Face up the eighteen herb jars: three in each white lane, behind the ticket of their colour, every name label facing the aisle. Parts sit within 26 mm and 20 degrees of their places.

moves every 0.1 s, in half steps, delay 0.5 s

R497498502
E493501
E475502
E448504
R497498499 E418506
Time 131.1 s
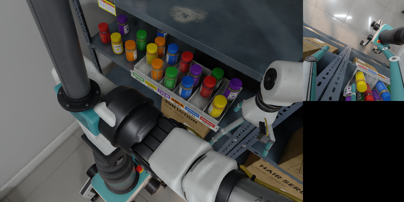C559 R572657314500600500425500566175t500404700i583548700m417548700e567556230

E389508
E365510
E346511
E335512
E330513
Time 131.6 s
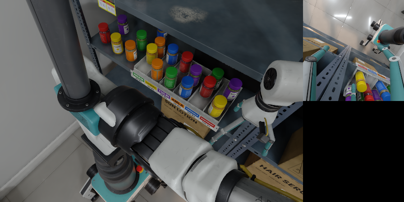C559 R572657314500600500425500566175t500404700i583548700m417548700e567556230

E333513
E344512
E362510
E386508
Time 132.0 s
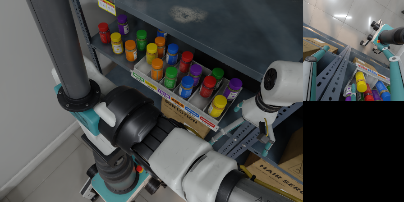C559 R572657314500600500425500566175t500404700i583548700m417548700e567556230

E415506
E448504
hold
hold
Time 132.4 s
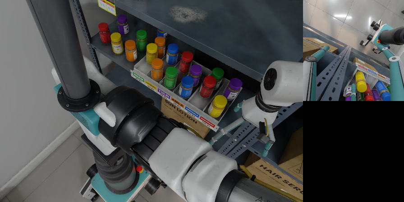C559 R572657314500600500425500566175t500404700i583548700m417548700e567556230

hold
hold
hold
hold
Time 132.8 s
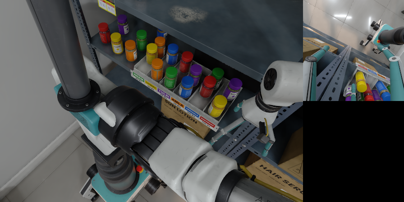C559 R572657314500600500425500566175t500404700i583548700m417548700e567556230

hold
B493500500
B478499500
B463498500
B456498500
B459499500
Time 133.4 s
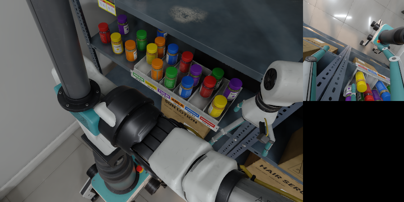C559 R572657314500600500425500566175t500404700i583548700m417548700e567556230

B471499500
B487501500
B494506500
B491515501
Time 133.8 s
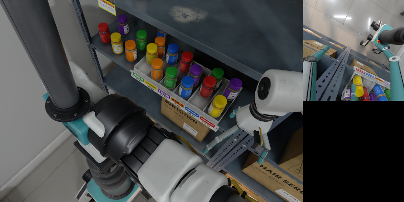C559 R563657304500600500425500566175t500404700i583548700m417548700e559556220

B482525502
B475534503
B468542504
B464547505
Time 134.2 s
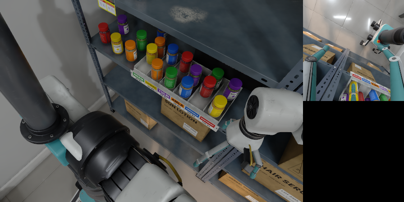C559 R558657298499600500425499566175t500404700i583548700m417548700e553556214

B460550505
B459551505
B459552505
B460550505
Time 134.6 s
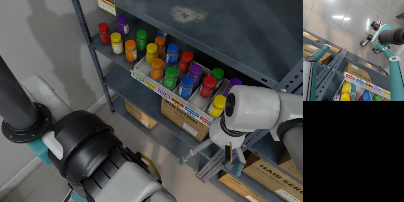C559 R541657300500600500424500565175t500404700i583548700m417548700e537555217

B462547504
B467542504
B472536503
B478528503
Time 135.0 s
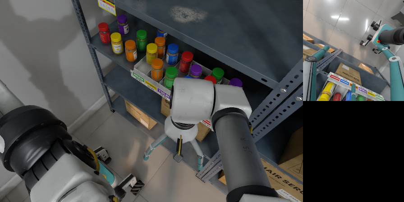C559 R513657304500600500423500564175t500404700i583548700m417548700e511555220

B485519502
B493509501
hold
hold
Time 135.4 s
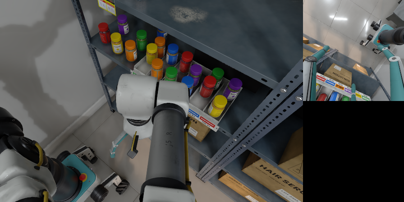C559 R489657306500600500423500563175t500404700i583548700m417548700e488556221

hold
hold
hold
hold
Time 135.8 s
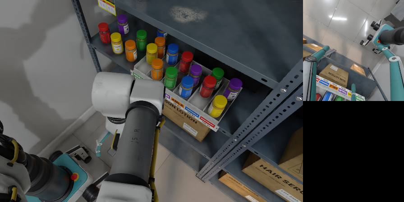C559 R483657307500600500422500563175t500404700i583548700m417548700e482557221

hold
hold
hold
hold
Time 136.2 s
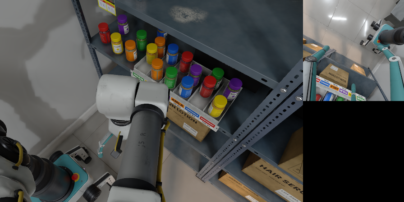C559 R484657306500600500422500563175t500404700i583548700m417548700e482556222

R497490500e496494495
R497474500e492470496
R494454499502500499500e486446498
R496442501e484432500
R496442501e487430503
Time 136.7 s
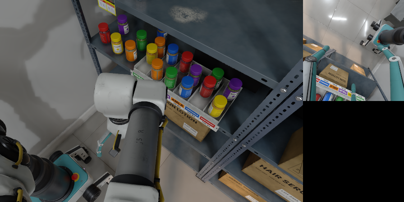C559 R483657306500600500422500563175t500404700i583548700m417548700e482556222

R498452501e493432508
R498468501498500501500e496446511
R498486501e499468508
hold
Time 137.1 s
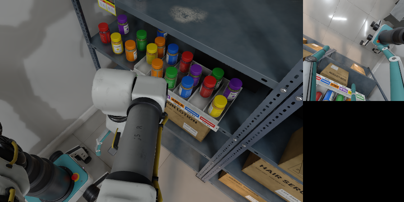C559 R483651306500600500422500563175t500404700i583548700m417548700e480547222

hold
hold
hold
E508499
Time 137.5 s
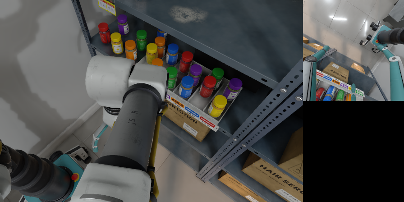C559 R483645306500600500422500563175t500404700i583548700m417548700e479536225

E528495
E557490
E590484
E619480
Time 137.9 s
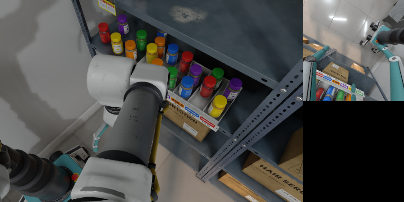C559 R483645306500600500422500563175t500404700i583548700m417548700e479536225

E642476
E655474
E659473
E653474
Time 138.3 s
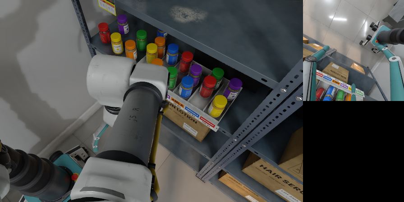C559 R483645306500600500422500563175t500404700i583548700m417548700e479536225

E638476
E614480
E583486
E548492
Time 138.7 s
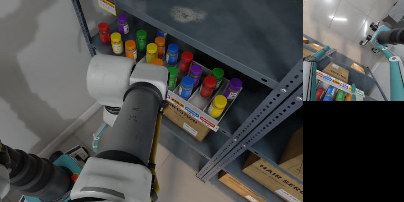C559 R483645306500600500422500563175t500404700i583548700m417548700e479536225

hold
hold
hold
hold
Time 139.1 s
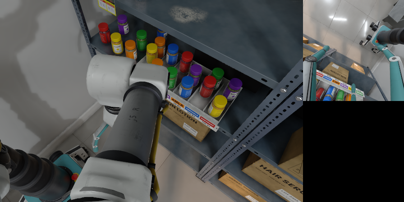C559 R483645306500600500422500563175t500404700i583548700m417548700e479536225

hold
hold
Rt500503499i497498499m503498499
Rt500512503i488493504m509495502
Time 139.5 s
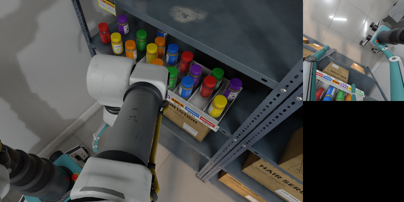C559 R483645306500600500422500563175t500404700i583548700m417548700e479536225

Rt500526506i478487506m510494502
Rt500526505i478487505m511494502
Rt500526504i478487504m509495501
Rt500526502i479488502m508496500
Rt500526500i482490500m508496499
Rt500526499i487493499m507496499
Rt500525497i491495498m507495499
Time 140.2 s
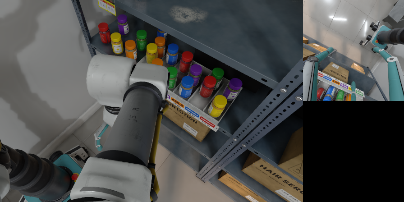C559 R483645306500600500422500563139t500428705i563536705m428542701e479536225

Rt500525496i492495498m508495499
Rt500525494i493496497m507496499
Rt500524493i493496497
Rt500523491i494497496
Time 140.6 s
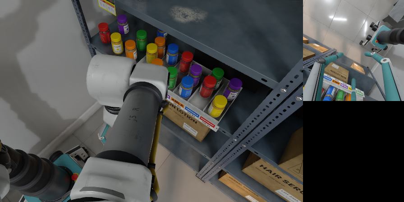C559 R483645306500600500422500563091t500461706i540523706m439536701e479536225

Rt500523490i495497497
Rt500522489
R494496500t500521488
Rt500520486
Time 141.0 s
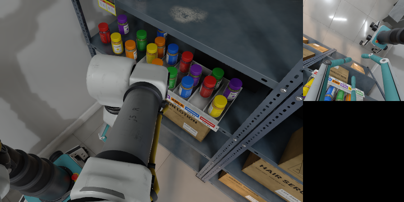C559 R483645306500600500422500563055t500495699i530517702m447531700e479536225

Rt500519485
R496496502t500518484
Rt500514485
Rt500509488
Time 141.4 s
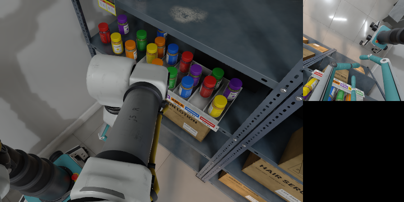C559 R483645306499600500422500563064t500524685i526515700m447531700e479536225

Rt500505490
R496500502t500503493
R495504506504500501500
R491514519509498503500
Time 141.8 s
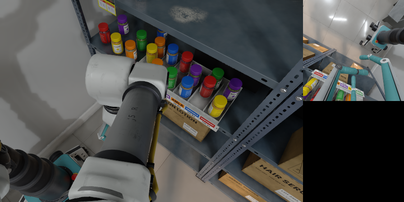C559 R483644306500600500422500563080t500548665i526515700m447531700e479536225

R486528533516494506500e524536492
R479542552523492510500e535550494
R471552566532492516500e542566490
R463558581539492520500e549584488
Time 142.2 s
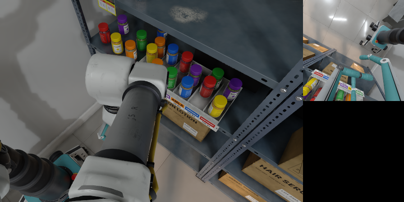C559 R483645307499600500422499563083t500553654i526515700m447531700e479536225

R454562591546492521500e553602484
R447562601552496523500e553618484
R440556606559500525500e545632481
R438548609563504526500e537644475
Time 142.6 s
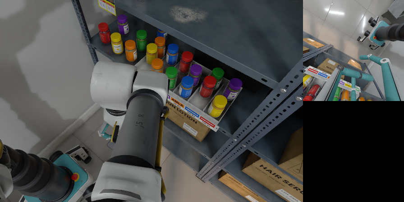C559 R480651315493599512420487559083t500554654i526515700m447531700e484543225

R438536606566510526500e524658474
R443526603566518526500e514662470
R450514593566524523500e497662468
R461504581565532522500e482660467
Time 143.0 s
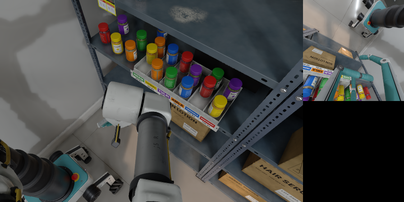C559 R471662334479590540422460549083t500554654i526515700m447531700e493561224

R474494566560538520500e468654464
R488490551554542518500
R498490534549546515500
R506490520543548513500
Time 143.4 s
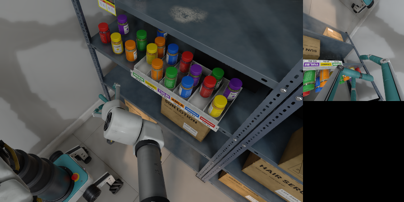C559 R461665353472564572434433534083t500554654i525515700m447531700e497587220

R513490507537548513500e426616462
R518490495530546512500e425596466
R521494486524542509500
R518498481519536506500
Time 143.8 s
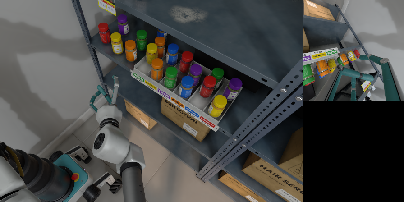C559 R460663363487533594449417522083t500554654i525515700m447531700e491611214

R515500481513530504500
R512500484509522503500
hold
R501498496
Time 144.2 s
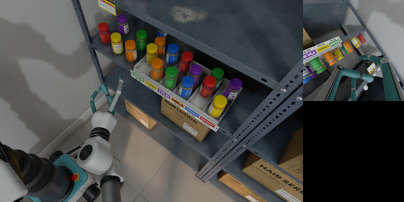C559 R465660363512514598461410517083t500554654i525515700m447531700e478629209

R500496500500502500500
hold
hold
R496498502
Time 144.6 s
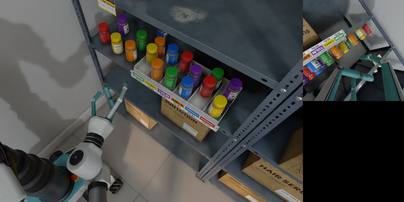C559 R469660360526508596465408517083t500554654i525515700m447531700e471636206

hold
hold
R497496503
R502492504503502503500e504498504
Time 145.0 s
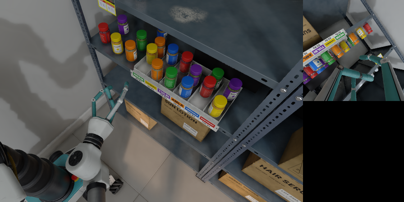C559 R469660360527508596465408517083t500554654i525515700m447531700e470636206

R509486508506506505500e506504505
R516478512509512511500e505512510
R525470515512516514500e502520515
R532466519515520519500e501528523
R539464523518524525500e501536528
R542464525518526530500e501542537
R542466528518526533500e505546545
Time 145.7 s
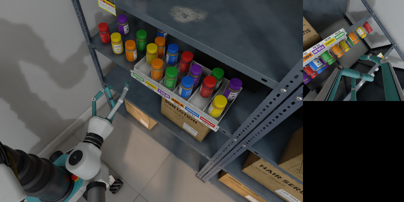C559 R471659360528506596468407516083t500554654i525515700m447531700e471638207

R541472530517528538500e506550555
R537480534517528540500e510552563
R527488539513526542500e513552575
R514496543509522544500e516550583
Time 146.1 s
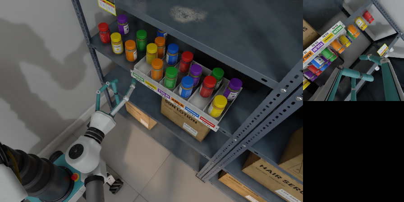C559 R478653363539502592481402510083t500554654i525515700m447531700e470645212

R500504550503516547500e519544591
R484510556499512545500e524540601
R466516561493508543500e527532607
R449518561487502540500e528522614
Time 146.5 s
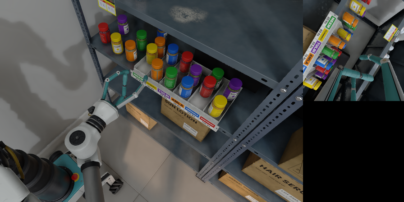C559 R486649368553503585505400501083t500554654i525515700m447531700e471654224

R434518562483496536500e531512613
R423518557480492530500e531504613
R417516551475488524500e533494612
R415514541472486518500e531486608
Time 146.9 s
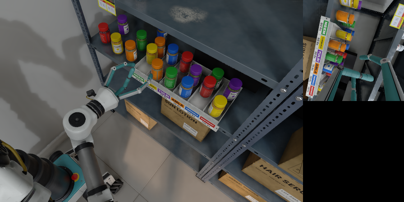C559 R487651377559516579531405496083t500554654i525515700m447531700e475663241

R416510534472484512500e529480601
R420510524473482508500e526474590
R427508517475484504500e523472581
R437506510476484500500e521472571
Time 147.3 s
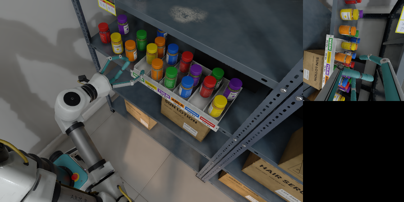C559 R476656387552536578550414506083t500554654i525515700m447531700e479665262

R448502506477486498500e518474560
R460502502481488496500e515476546
R470500500486492498500e511480532
R480500498491494497500e508486518
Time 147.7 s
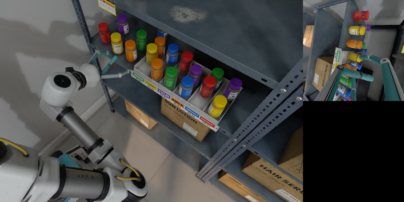C559 R461659393542551575555420524083t500554654i525515700m447531700e484662280

R487498499e506492508
Re504496501
hold
hold
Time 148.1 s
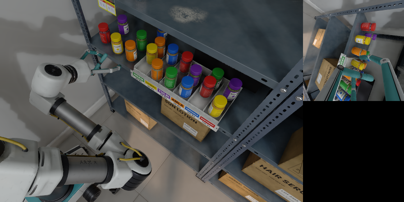C559 R452661394537560571551423538083t500554654i525515700m447531700e486658290

R516508506508486497500
R537516513518472492500
R559526513529462489500
R567528513539462487500
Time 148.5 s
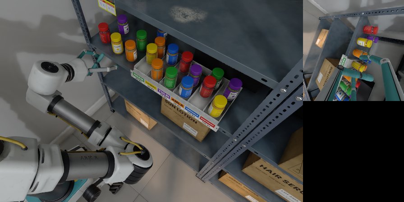C559 R451661394536561570550424541083t500554654i525515700m447531700e486657291

R566532514546476485500
R561534516550492484500
R552536521548516484500
R546536527543536483500
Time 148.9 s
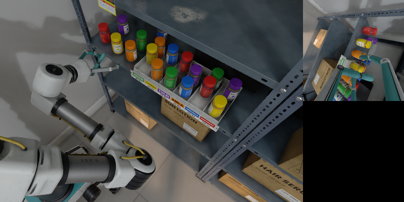C559 R454663396531556577544420541083t500554654i525515700m447531700e492653276

R542528531533560485500
R544518535522576488500e383614599
R545504536507586495500e377602639
R551496536496588504500e375578665
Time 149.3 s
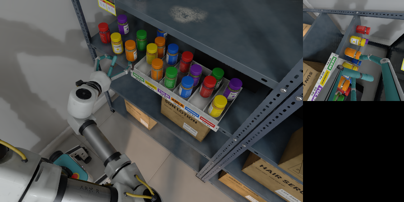C559 R466667399525531592533408522083t500554654i525515700m447531700e490653255

R552488535487588517500e378552682
R558484532481586529500e388520691
R559478530479580540500
R560474526481574550500e405466688
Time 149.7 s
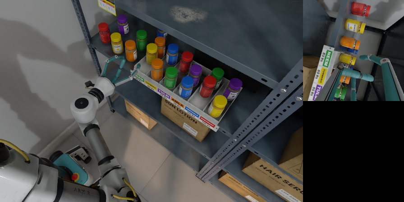C559 R477670404557512581528404494083t500554654i525515700m447531700e471672269

R559472522485566554500e398454672
R553474516491556554500e410440654
R543480512495544547500e442436621
R533482509499532537500
